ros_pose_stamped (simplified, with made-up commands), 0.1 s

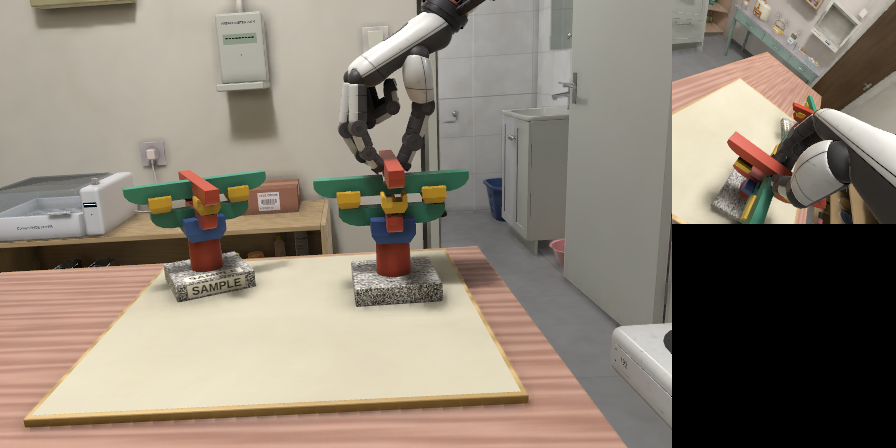R 538 -36 205, 1 0 -100, 100 1 1, 14, tips 22 48 176, 34 84 177, 9 84 178, -14 60 79, -31 59 72. Base. Camera 611 768 324, 1 -97 -25, -100 1 -6
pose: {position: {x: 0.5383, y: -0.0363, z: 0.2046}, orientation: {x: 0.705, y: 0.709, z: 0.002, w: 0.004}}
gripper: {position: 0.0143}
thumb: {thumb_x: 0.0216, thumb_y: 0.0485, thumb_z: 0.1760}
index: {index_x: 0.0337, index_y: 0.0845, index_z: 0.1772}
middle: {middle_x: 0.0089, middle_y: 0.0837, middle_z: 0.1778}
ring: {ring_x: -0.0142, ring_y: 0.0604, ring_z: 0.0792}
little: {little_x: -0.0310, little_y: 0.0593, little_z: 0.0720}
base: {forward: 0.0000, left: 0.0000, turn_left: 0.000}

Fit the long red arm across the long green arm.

pose: {position: {x: 0.5380, y: -0.0359, z: 0.2026}, orientation: {x: 0.705, y: 0.709, z: 0.006, w: 0.010}}
gripper: {position: 0.0003}
thumb: {thumb_x: 0.0231, thumb_y: 0.0656, thumb_z: 0.1707}
index: {index_x: 0.0325, index_y: 0.0775, index_z: 0.1749}
middle: {middle_x: 0.0083, middle_y: 0.0743, middle_z: 0.1739}
ring: {ring_x: -0.0144, ring_y: 0.0608, ring_z: 0.0788}
little: {little_x: -0.0304, little_y: 0.0592, little_z: 0.0720}
base: {forward: -0.0001, left: 0.0000, turn_left: 0.000}
